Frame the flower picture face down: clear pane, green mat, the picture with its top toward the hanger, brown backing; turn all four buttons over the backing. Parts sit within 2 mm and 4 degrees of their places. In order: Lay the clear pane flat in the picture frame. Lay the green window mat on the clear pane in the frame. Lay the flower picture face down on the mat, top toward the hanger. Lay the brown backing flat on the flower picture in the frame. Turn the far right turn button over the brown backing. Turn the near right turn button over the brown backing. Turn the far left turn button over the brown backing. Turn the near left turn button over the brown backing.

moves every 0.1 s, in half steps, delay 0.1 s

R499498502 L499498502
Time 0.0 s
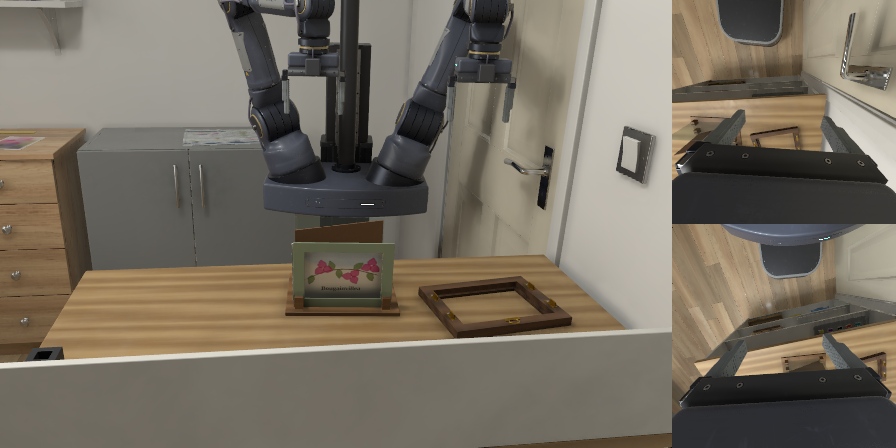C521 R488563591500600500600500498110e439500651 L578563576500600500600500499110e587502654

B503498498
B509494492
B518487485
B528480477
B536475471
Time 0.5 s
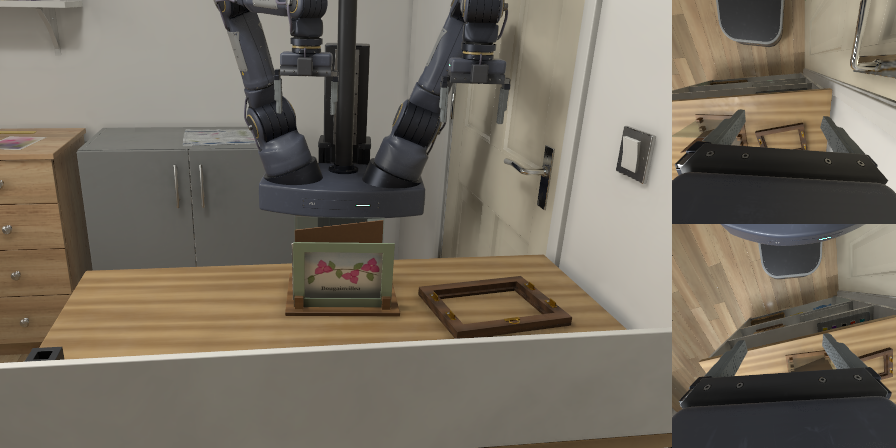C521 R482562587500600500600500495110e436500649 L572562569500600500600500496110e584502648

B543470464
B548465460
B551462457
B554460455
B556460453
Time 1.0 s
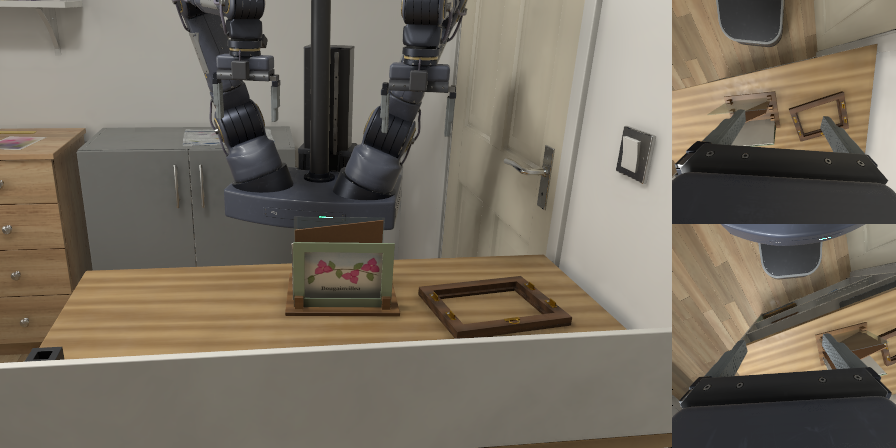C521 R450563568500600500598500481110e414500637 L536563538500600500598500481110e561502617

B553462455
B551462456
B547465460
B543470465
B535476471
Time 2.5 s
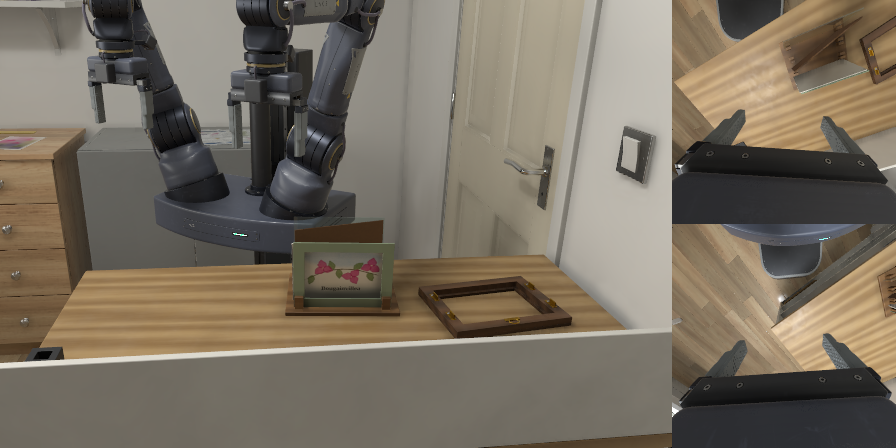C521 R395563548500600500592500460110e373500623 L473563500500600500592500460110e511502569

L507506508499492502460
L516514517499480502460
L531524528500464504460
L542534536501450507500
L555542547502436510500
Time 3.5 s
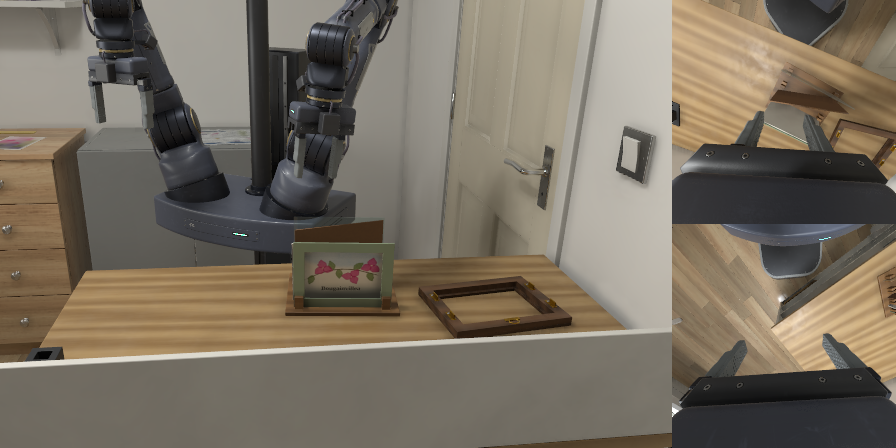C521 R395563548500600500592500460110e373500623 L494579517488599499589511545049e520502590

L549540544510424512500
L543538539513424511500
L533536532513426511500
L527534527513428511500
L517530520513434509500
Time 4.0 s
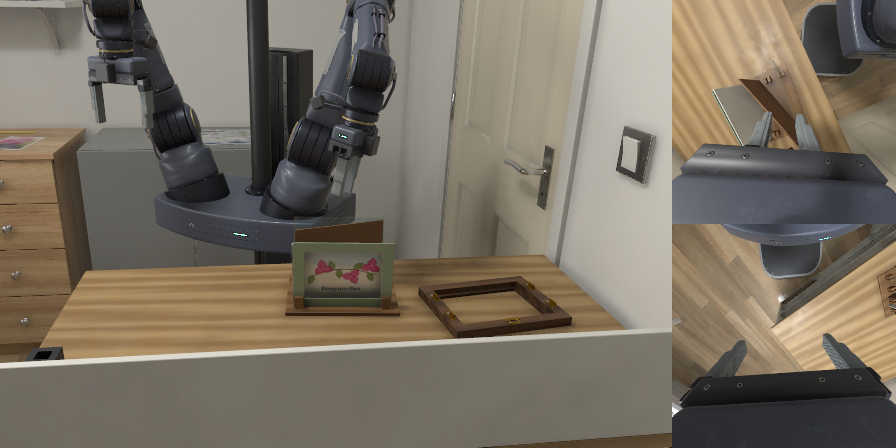C521 R395563548500600500592500460110e373500623 L505590527479598498537510592033e519502600

L507524512513444509500
L501518507510460507500
L498510504506474505500
L497504501504488502500
L499500502500496500500
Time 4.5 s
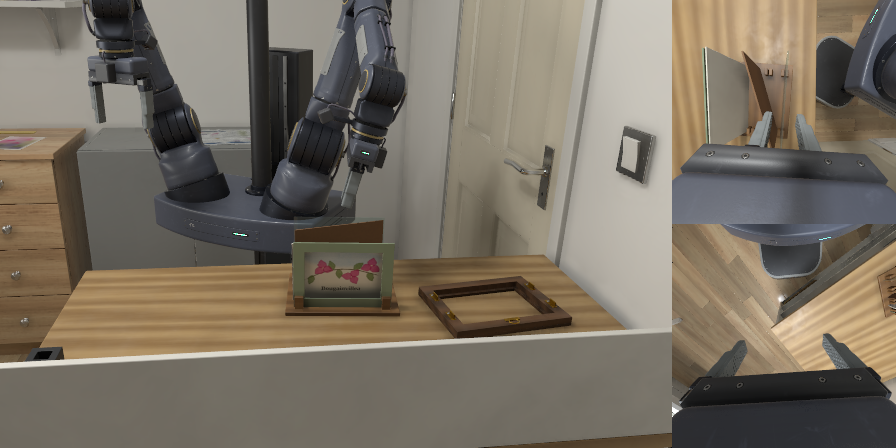C521 R395563548500600500592500460110e373500623 L507595529474596497498502600033e517501599

hold
hold
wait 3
L498498504
hold
hold
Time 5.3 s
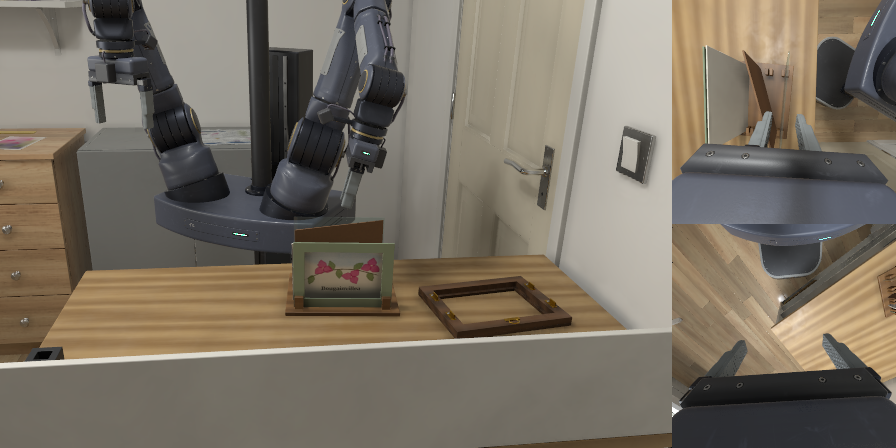C521 R395563548500600500592500460110e373500623 L507595529474596497497502600033e517501599

hold
L497510501
L496524500
L493538501
L491544500
L491540500
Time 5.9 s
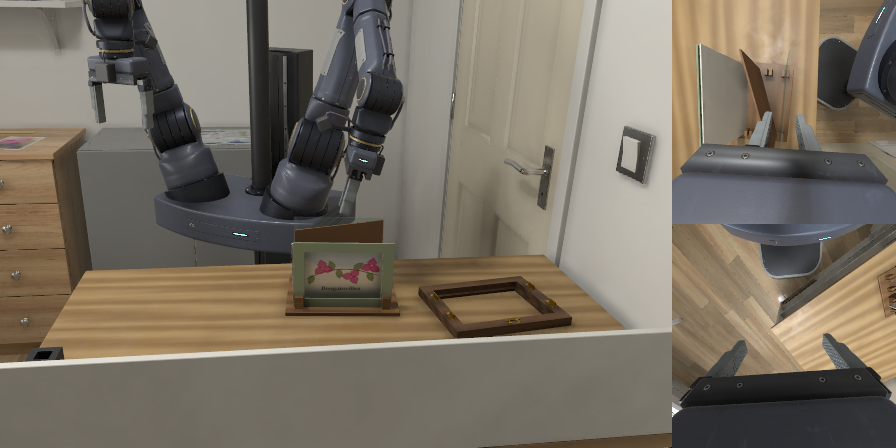C521 R395563548500600500592500460110e373500623 L506600529474596497497502600033e517501596

L493528501
L495514502
hold
hold
hold
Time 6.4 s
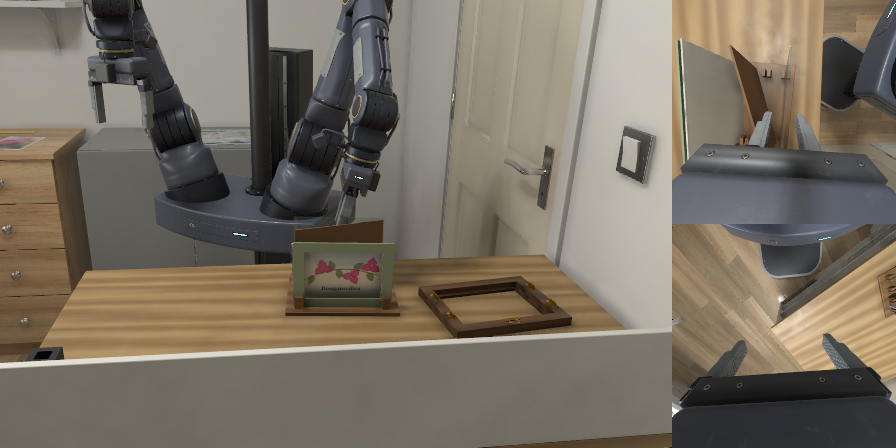C521 R395563548500600500592500460110e373500623 L504607529474596497497502600033e517501591

L501498503500500500466
hold
hold
hold
hold
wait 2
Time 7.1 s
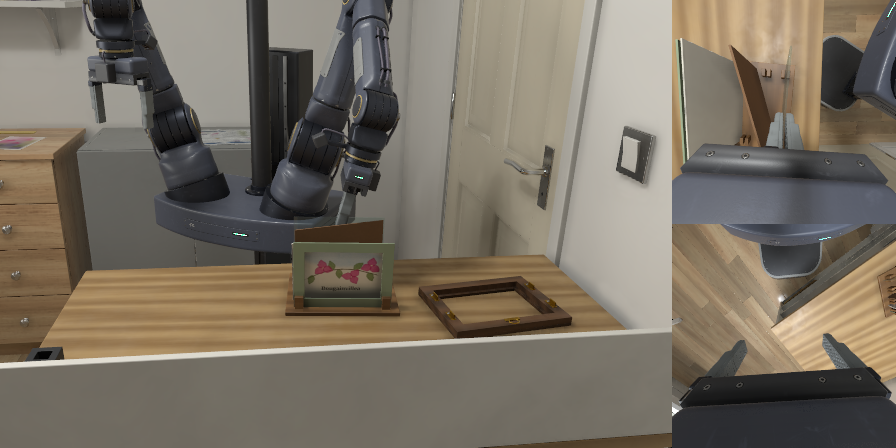C521 R395563548500600500592500460110e373500623 L504607529474596497497502600002e517501591

hold
L499492502
L499482502498500499500
L498462504
L500440504
L517436520
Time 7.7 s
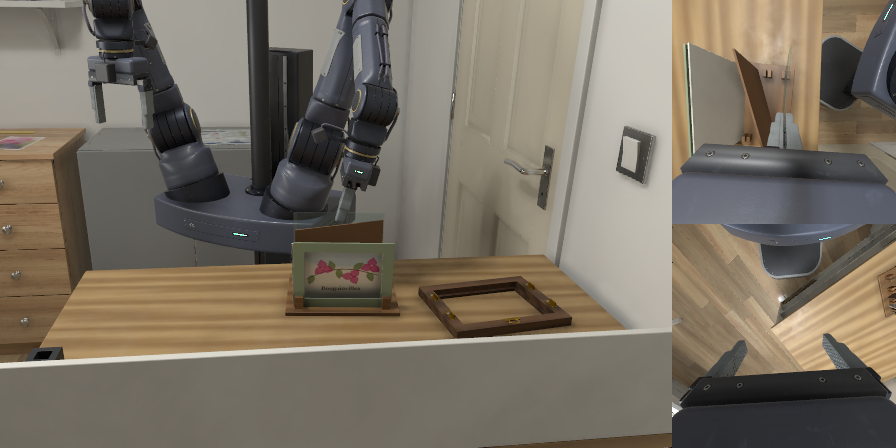C521 R395563548500600500592500460110e373500623 L504603529474597497497503600001e517501595

L548448544
L574462559
L589472555
L596480536
L602482515
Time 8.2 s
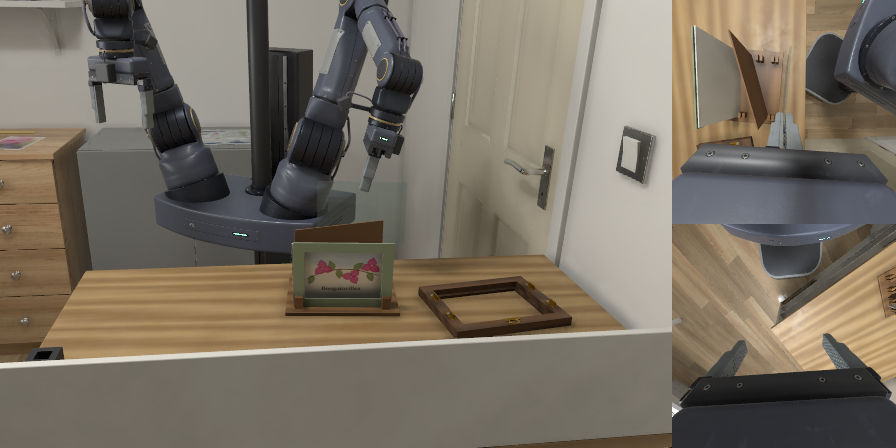C521 R395562548500600500592500460110e373500623 L518590539474596496497503600001e515502610

L606486492
L602492470
L599496453498500499500
L592500440493496496500
L586504433488492496500
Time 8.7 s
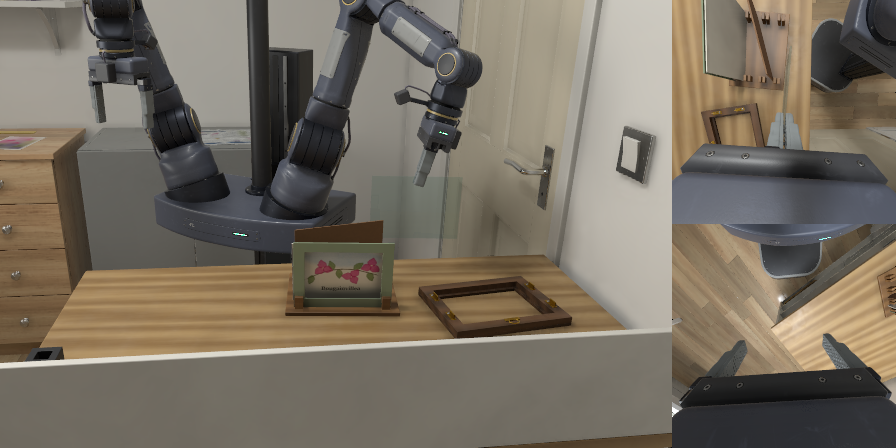C521 R395563548500600500592500460110e373500623 L545587534473596496497503600001e516500594

L580506428487490498500
L576510419487488498500
L571514415486488497500
L566520412483488498500
L560524409483486498500
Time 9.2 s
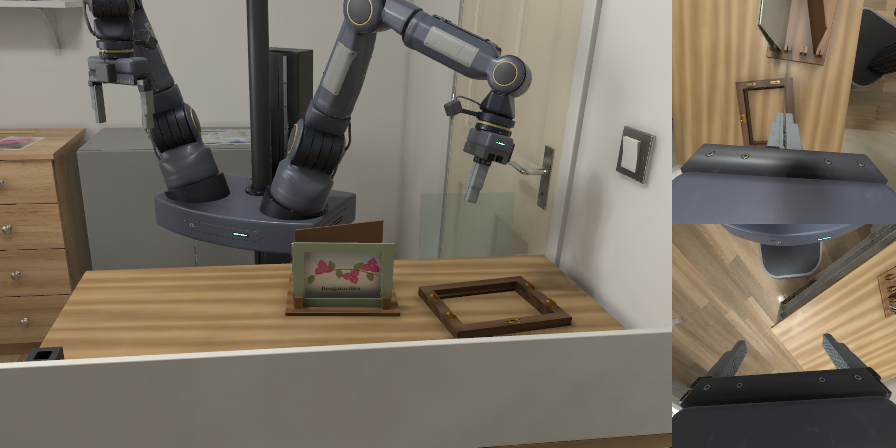C521 R395563548500600500592500460110e373500623 L566589514476596484488514598001e519506564

L550530417482484500500
L540536433478484500500
L525538459480486499500
L510530485489490499500
L501520498
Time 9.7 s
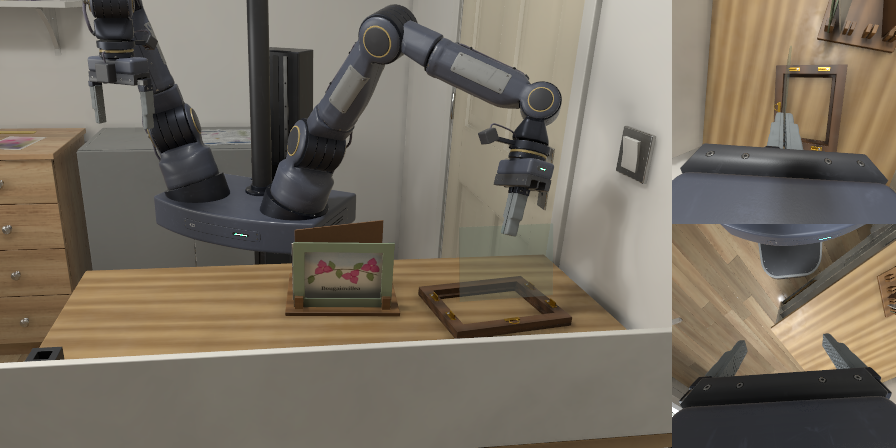C521 R396563548500600500592500460110e373500623 L578598495479592466477529593001e525517549

L499510502497498501500
hold
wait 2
L498496504
hold
L498496504
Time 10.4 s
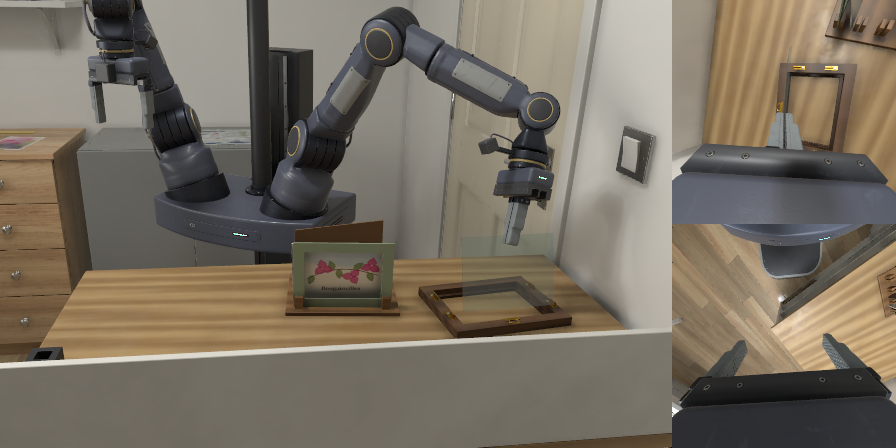C521 R395563548500600500592500460110e373500623 L579601494479591463474531591001e526517549

L496496503
hold
hold
hold
L503508504
L503520504
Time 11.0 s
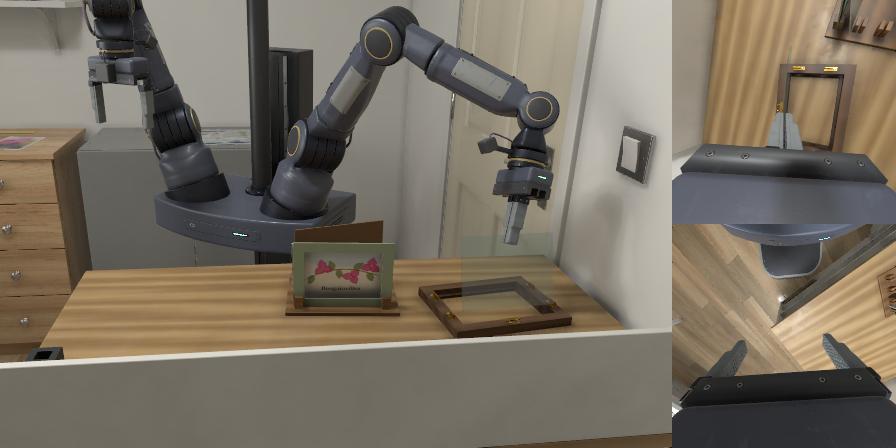C521 R395563548500600500592500460110e373500623 L578601494479591463474531591001e526517549

L501520503
L501514503
L503506504
L503504504
L499504502499500497500
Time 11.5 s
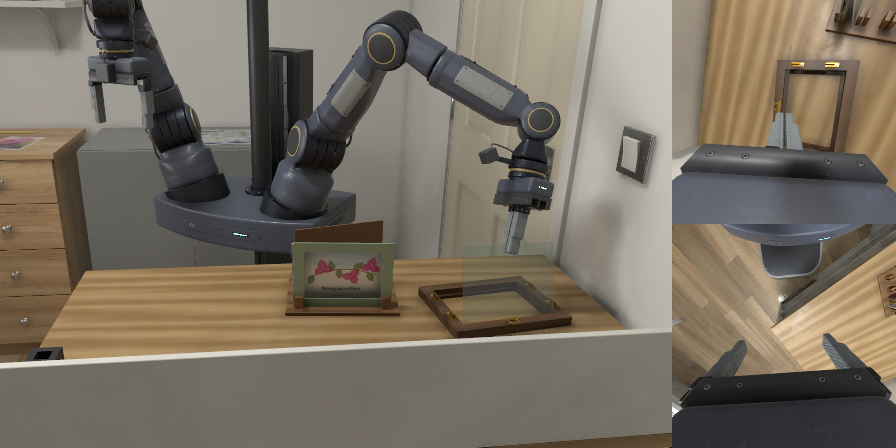C521 R395563548500600500592500460110e373500623 L579605494479591463474531591001e527519547

L497506501500500496500
L494508499503500495500
L494510499502500496500
L496508500
hold
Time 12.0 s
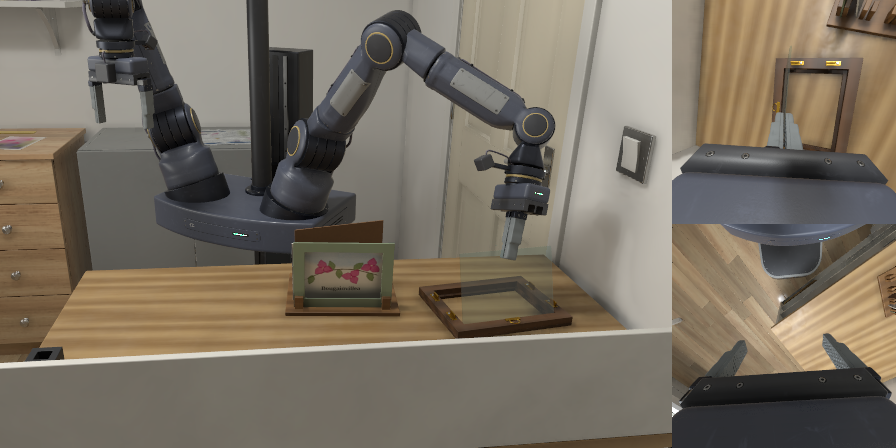C521 R395563548500600500592500460110e373500623 L578608494482592464475531592001e526519547

hold
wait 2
L497500505496500498532
L496502509490500497500
L496502513487500496500
L497504516487500496500
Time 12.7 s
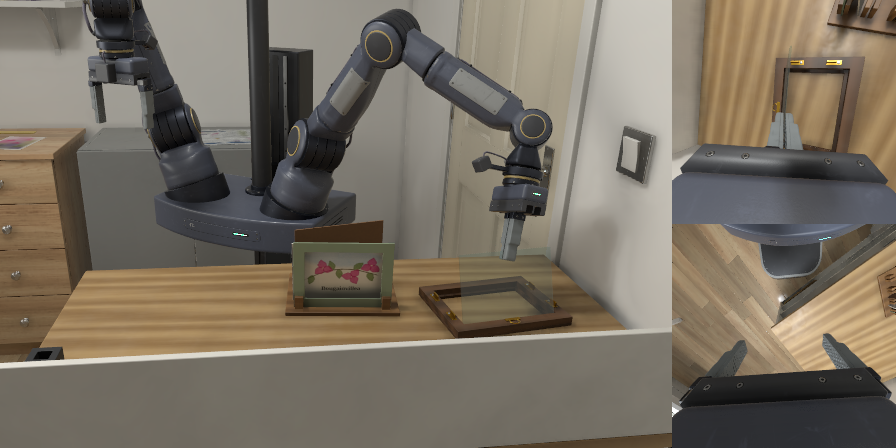C521 R395563548500600500592500460110e373500623 L578609494483591461476534591006e526518548

L495506520487500496500
L492512525488500496500
L489520530
L490530533
L491534536
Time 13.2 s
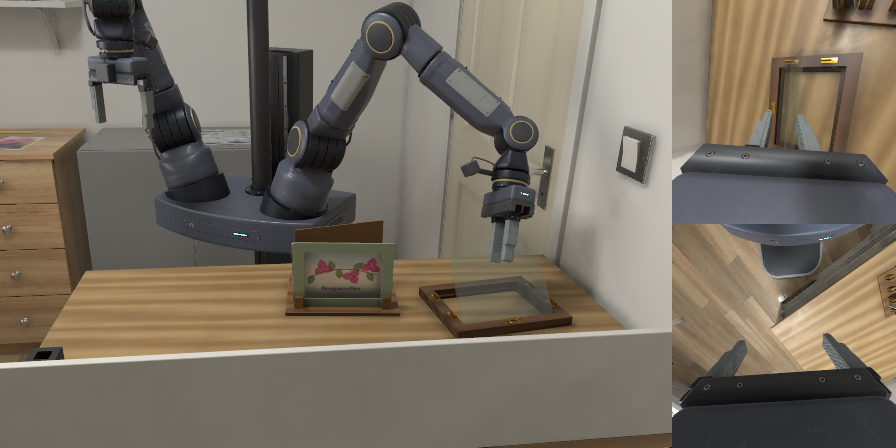C521 R395563548500600500592500460110e373500623 L577612499486587452477544587034e527515553

L490536533
L490538529
L492540525
L493540523
L494538522
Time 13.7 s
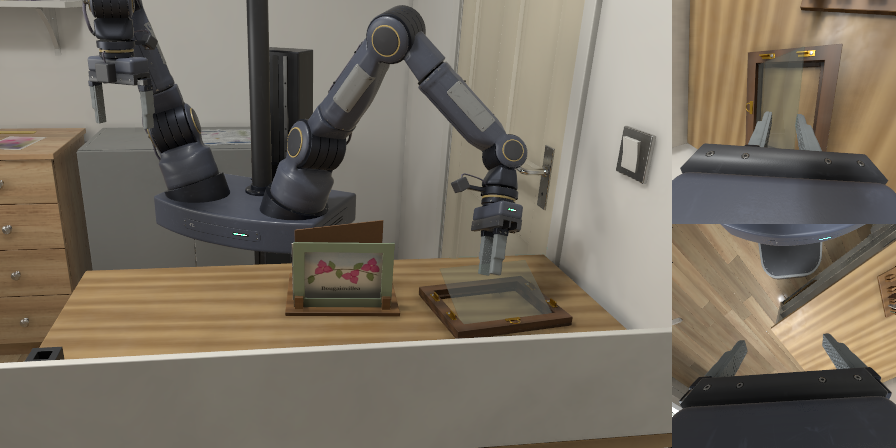C521 R395563548500600500592500460110e373500623 L575623507486587452477544587034e530517552

L493522523
L492506525
L496488527
L495476524
L482460514510506498500
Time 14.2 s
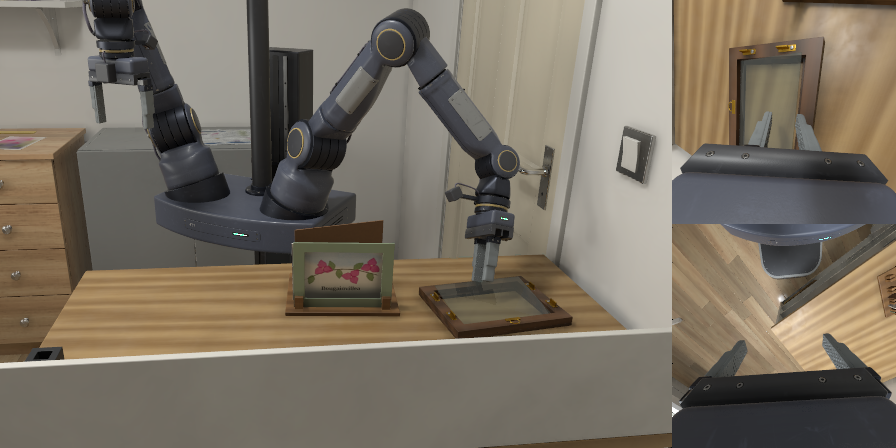C521 R395563548500600500592500460110e373500623 L573627513486587452477544587033e531518553

L464446496521510499500
L444438479525510499500
L428438469523510498500
L418440462523510498500
L415446460521508499500
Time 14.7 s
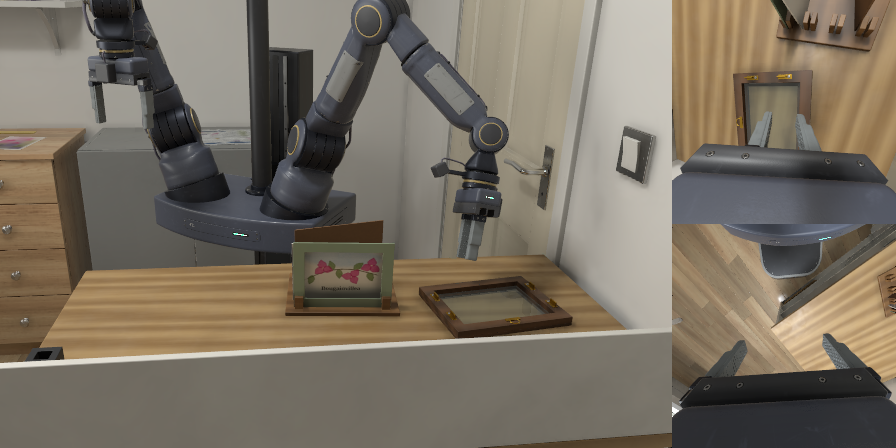C521 R395563548500600500592500460110e373500623 L562614510484593468484530594033e521508560

L414452458521508499500
L413458459522510500500
L417470464524512501500e472500475
L435488474524510501500
L456502485518508500500
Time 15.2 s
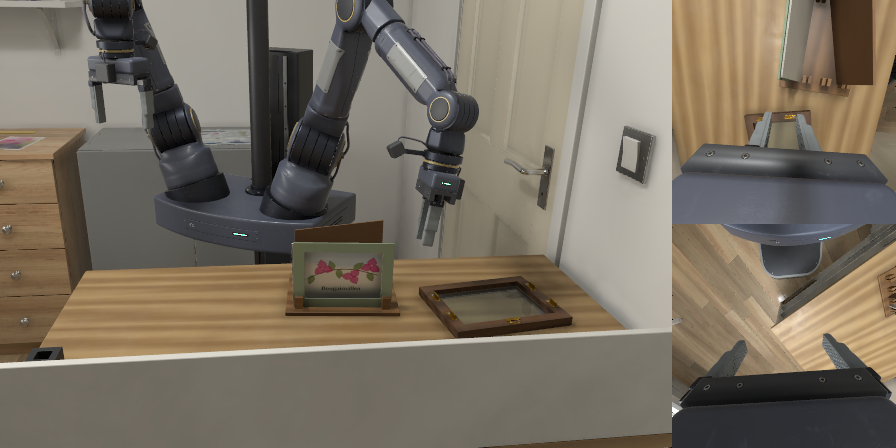C521 R395563548500600500592500460110e373500623 L540603499483598489493510599033e513505562

L479508497511506501500
L495506502505502503500
L499502502502500501500
hold
hold
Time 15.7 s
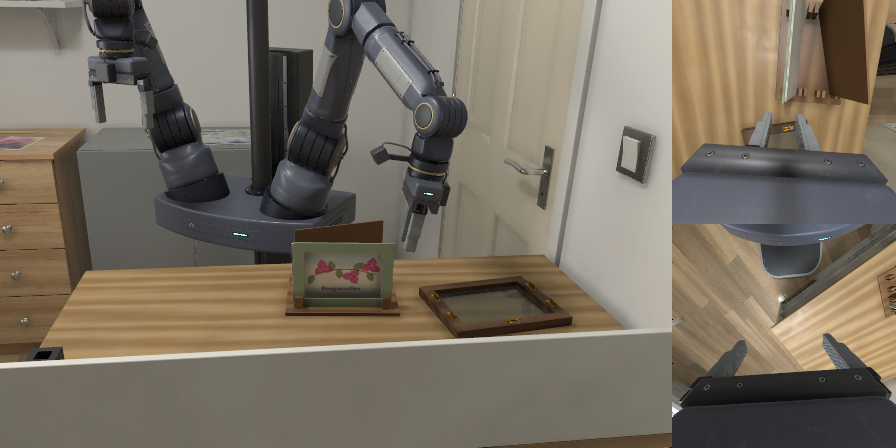C521 R395563548500600500592500460110e373500623 L534604497483599500497500600033e510507556

hold
hold
hold
L501498503
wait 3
L496510503500500500475
L495524502
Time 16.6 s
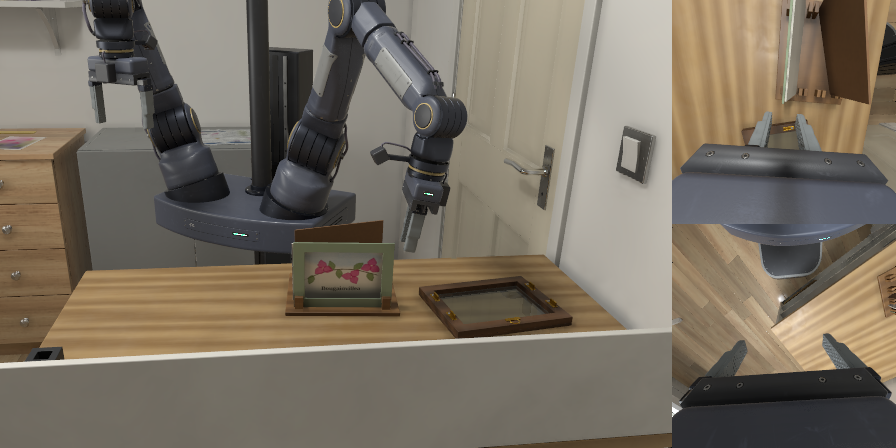C521 R395563548500600500592500460110e373500623 L534604497483599500497500600033e510507556

L492536503
L487540503
L483528503500500500500
L479510501
L479500501
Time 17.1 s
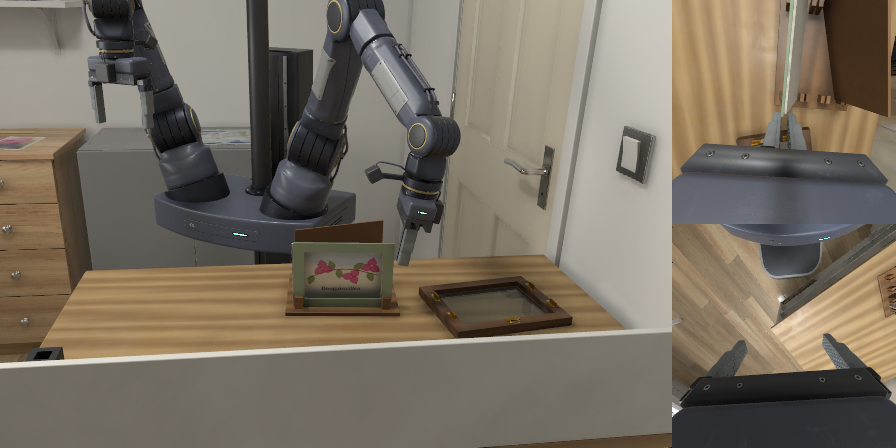C521 R395563548500600500592500460110e373500623 L532612497483599500497499600007e509509552

L481498502
L487498503
L495498502
hold
hold
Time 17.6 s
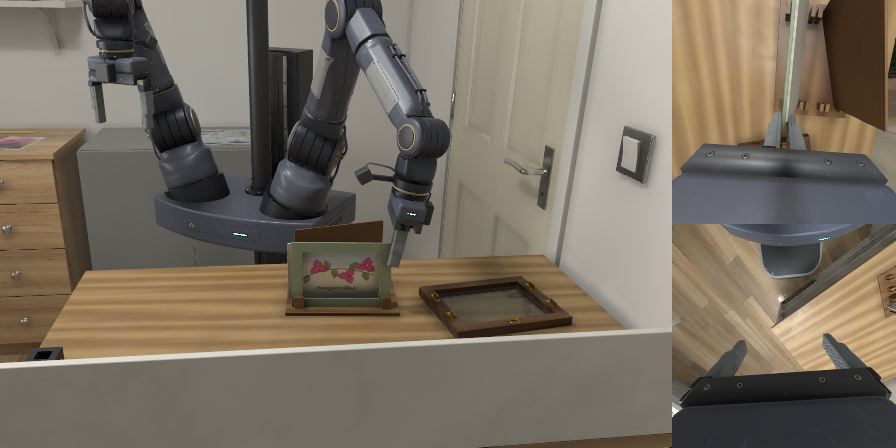C521 R395563548500600500592500460110e373500623 L528613497483599500497499600007e508508553

L501498503500500500493
hold
hold
hold
L499496502
L499486502502500501500
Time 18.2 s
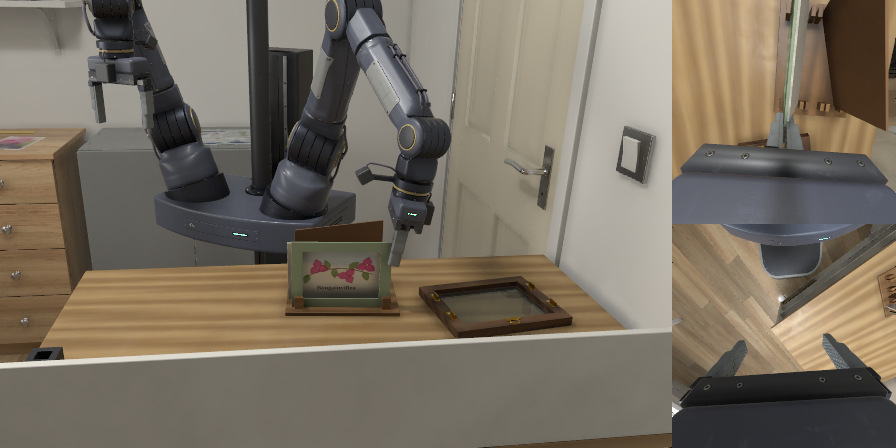C521 R395563548500600500592500460110e373500623 L528613497483599500497499600002e508508553

L498472499
L498456499
L499444497
L499448488500500500500
L501458476
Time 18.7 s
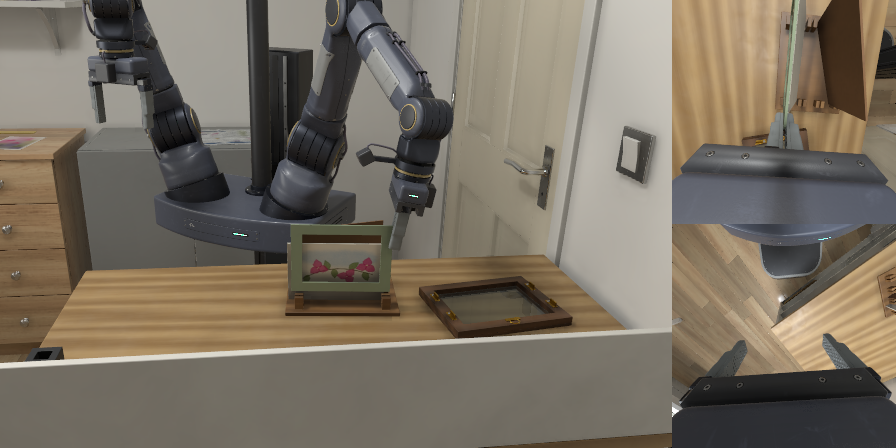C521 R395563548500600500592500460110e373500623 L528603496483598501497499600002e509506556

L501472462
L502482456
L501486452
L509486455
L534478468494496499500
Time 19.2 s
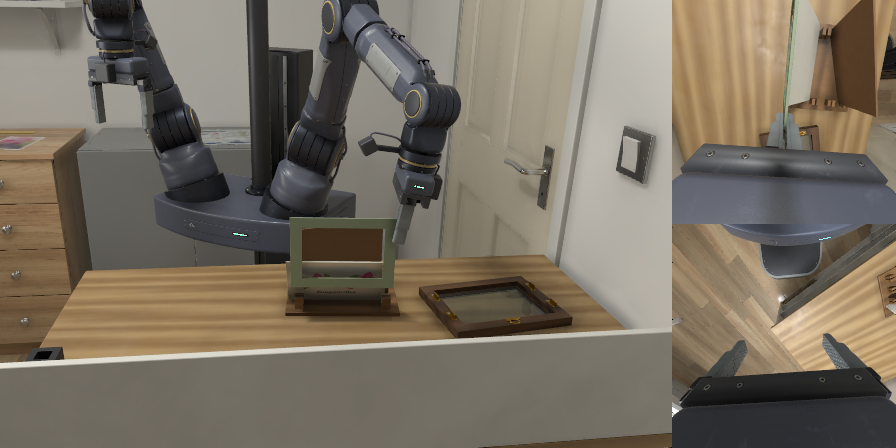C521 R395563548500600500592500460110e373500623 L528597485483598502497498600002e507509550

L566468483487490498500
L593470501483488498500
L607480515483488498500
L609490523483488498500
L607498526483490498500
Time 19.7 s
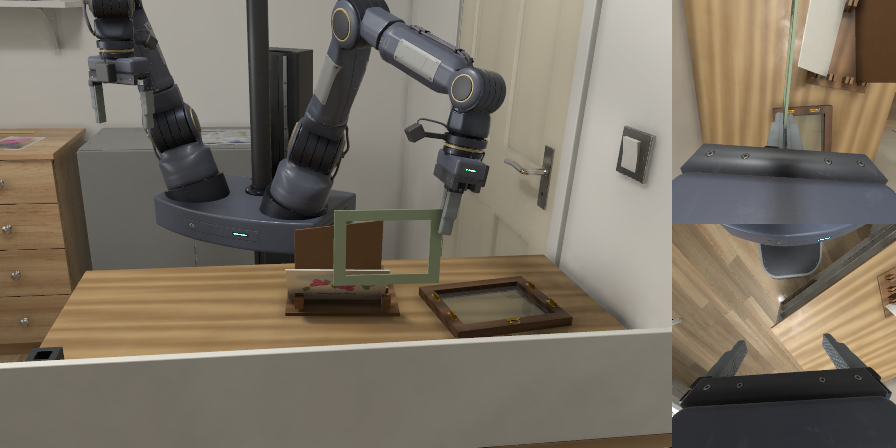C521 R395562548500600500592500460110e373500623 L549591483484598489489509599002e512511549

L609506532485490499500
L604512533486490497500
L604518538486488497500
L600522541485488499500
L600528542484490501500
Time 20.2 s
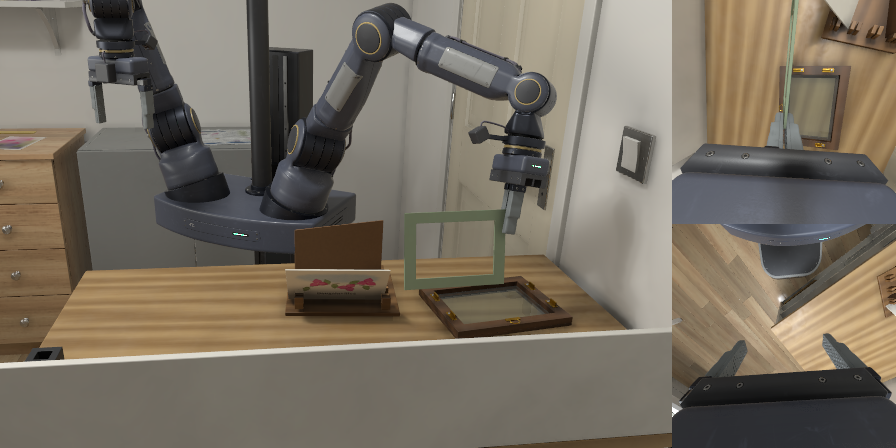C521 R395563548500600500592500460110e373500623 L578595491487596474479523595002e522516548

L594534540484490501500
L586540533
L569540523
L540536513
L514530507
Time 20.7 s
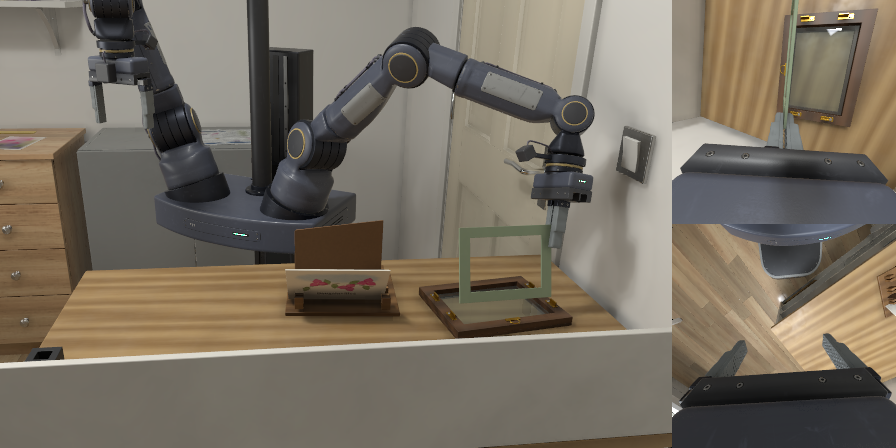C521 R396563548500600500592500460110e373500623 L600605498487593466474530592002e536527546

L501516503
hold
hold
hold
L499506502498500499500
L498514504
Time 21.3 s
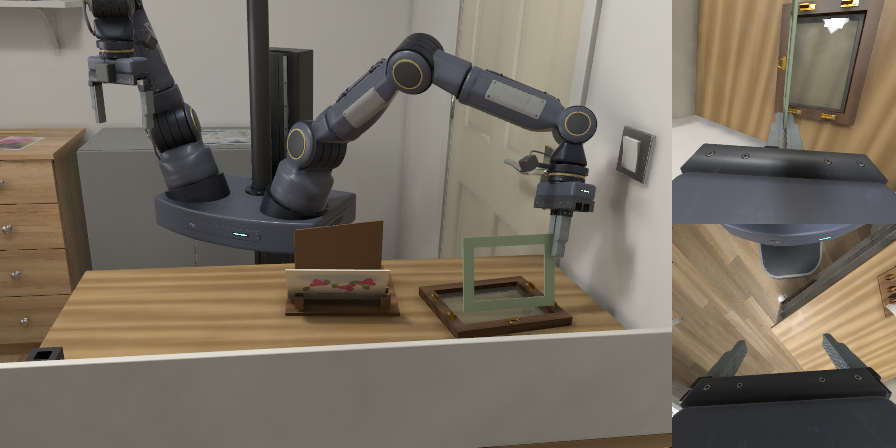C521 R395563548500600500592500460110e373500623 L601608498488593465474531592002e539529545

L498516504
L499512502
L502508501
L504504502499500497500
L501502503
